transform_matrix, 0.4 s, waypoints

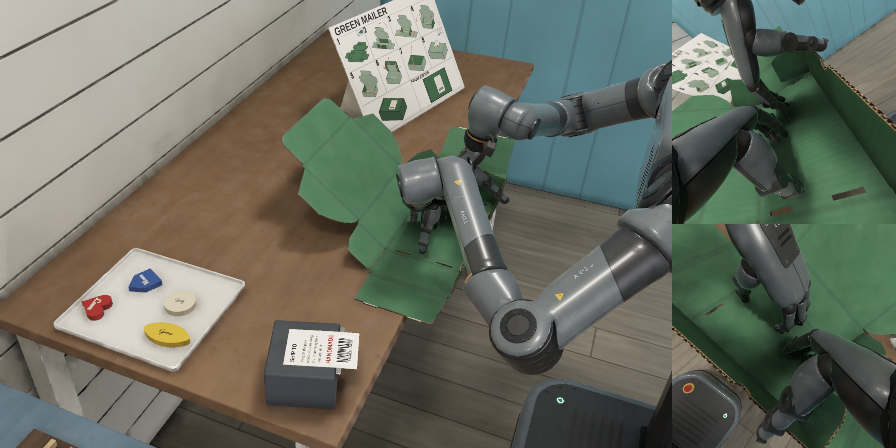R 421 -45 828, -47 -5 -88, 88 9 -48, 96, tips 17 -16 121, 29 106 123, 6 107 125, -18 107 121. L 495 52 799, 1 0 -100, -16 99 0, 67, tips 17 -6 124, 27 -88 125, 6 -90 124, -17 -91 121. Base. Camera 220 1181 1682, 31 -74 -60, -92 -39 1
right matrix: -0.097 0.875 -0.474 0.421 0.995 0.086 -0.046 -0.045 0.001 -0.476 -0.879 0.828; gripper: 0.096; thumb: 0.017 -0.016 0.121; index: 0.029 0.106 0.123; middle: 0.006 0.107 0.125; ring: -0.018 0.107 0.121
left matrix: -0.988 -0.157 0.006 0.495 -0.157 0.988 0.004 0.052 -0.006 0.003 -1.000 0.799; gripper: 0.067; thumb: 0.017 -0.006 0.124; index: 0.027 -0.088 0.125; middle: 0.006 -0.090 0.124; ring: -0.017 -0.091 0.121
base: 0.000 0.000 0.000

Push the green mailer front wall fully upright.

right matrix: -0.096 0.857 -0.506 0.423 0.995 0.085 -0.045 -0.045 0.004 -0.508 -0.861 0.819; gripper: 0.090; thumb: 0.017 -0.010 0.123
left matrix: -0.988 -0.156 -0.002 0.494 -0.156 0.988 0.016 0.054 0.000 0.016 -1.000 0.788; gripper: 0.071; thumb: 0.017 -0.003 0.124; index: 0.027 -0.089 0.125; middle: 0.006 -0.091 0.124
